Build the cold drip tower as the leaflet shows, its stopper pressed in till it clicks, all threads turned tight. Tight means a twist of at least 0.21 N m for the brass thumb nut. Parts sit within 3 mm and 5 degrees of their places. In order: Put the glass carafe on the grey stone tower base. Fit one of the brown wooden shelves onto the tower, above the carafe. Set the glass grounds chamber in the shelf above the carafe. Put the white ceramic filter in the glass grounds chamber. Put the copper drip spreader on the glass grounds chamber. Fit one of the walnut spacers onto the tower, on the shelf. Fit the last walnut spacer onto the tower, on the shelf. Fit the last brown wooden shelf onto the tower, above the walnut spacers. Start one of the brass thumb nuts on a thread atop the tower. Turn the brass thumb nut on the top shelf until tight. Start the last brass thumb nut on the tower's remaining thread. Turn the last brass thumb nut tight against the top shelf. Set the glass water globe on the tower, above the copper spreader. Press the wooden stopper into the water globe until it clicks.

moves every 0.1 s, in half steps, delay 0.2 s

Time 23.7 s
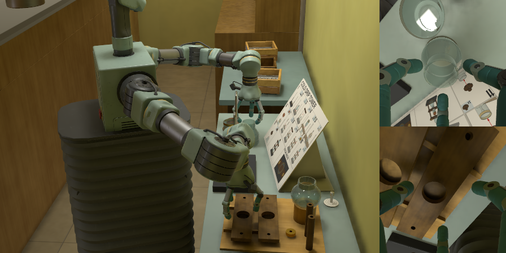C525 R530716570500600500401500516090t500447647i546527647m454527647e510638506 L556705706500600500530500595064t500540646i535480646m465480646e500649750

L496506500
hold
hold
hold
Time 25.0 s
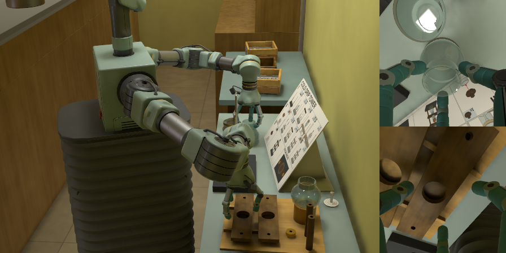C525 R530716570500600500401500516090t500447647i546527647m454527647e510638506 L555708706500600500530500595051t500533646i530483646m470483646e500651750

Lt500498499i496502499m504502499
Lt500493497i487507496m513507496
L498498500t500487495i480512493m520512493
L498494500t500485495i479512492m520512492
L498478500
L498458500m519510493
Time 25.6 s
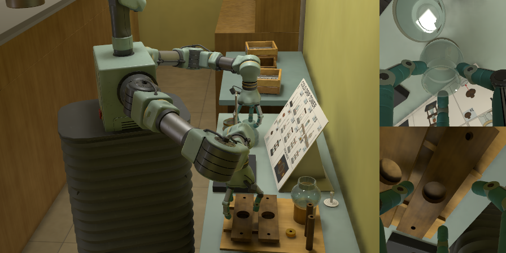C525 R530716570500600500401500516090t500447647i546527647m454527647e510638506 L556708706500600500530500595048t500530645i529484646m472484646e500651750

L498424500
L496396500
L496370498500502500500
L492356496
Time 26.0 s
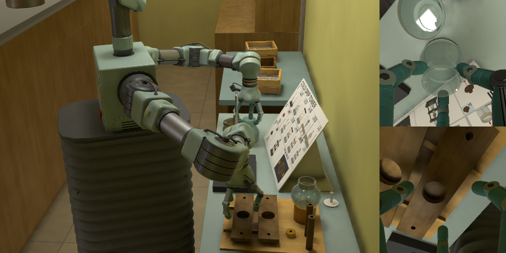C525 R530716570500600500401500516090t500447647i546527647m454527647e510638506 L556703706500600500530500595047t500530646i529484646m472485646e500648750

L488348494
L484344490500502500500
L476346484
L468354476500502500500
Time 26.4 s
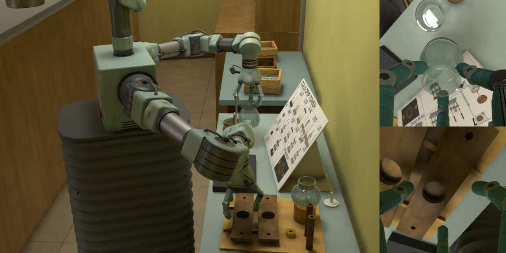C525 R530716570500600500401500516090t500447647i546527647m454527647e510638506 L555683706500600500530500595047t500530646i529484646m472485646e502635751

L455384465e504434488
L443418453500502500500
L425454437i481512492m519511492
L409478423
